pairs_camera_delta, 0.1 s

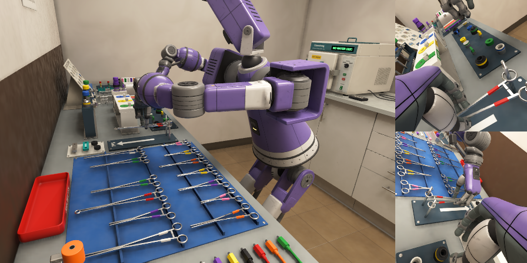R -178 -186 1250, -3 93 37, -39 33 -86, 28, tips 15 25 125, 24 68 125, 6 68 125, -10 40 66. L -230 -30 1096, -2 93 37, 40 35 -85, 12, tips 15 -31 124, 24 -59 126, 6 -58 125, -10 -42 56. Base. Camera 462, 3 -93 -37

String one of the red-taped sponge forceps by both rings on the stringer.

R: position x=+0 y=+0 z=+0 grip=+1 thumb thumb_x=+0 thumb_y=+0 thumb_z=+0 index index_x=+0 index_y=+0 index_z=+0 middle middle_x=+0 middle_y=+0 middle_z=+0 ring ring_x=+0 ring_y=+0 ring_z=+0 | L: position x=-1 y=+30 z=+12 rotation rx=+0.1 ry=-0.3 rz=-0.8 grip=-12 thumb thumb_x=+1 thumb_y=-10 thumb_z=-3 index index_x=-1 index_y=+7 index_z=-2 middle middle_x=-1 middle_y=+5 middle_z=-2 ring ring_x=+0 ring_y=+0 ring_z=+0 | base forward=+0 left=+0 turn_left=+0.0
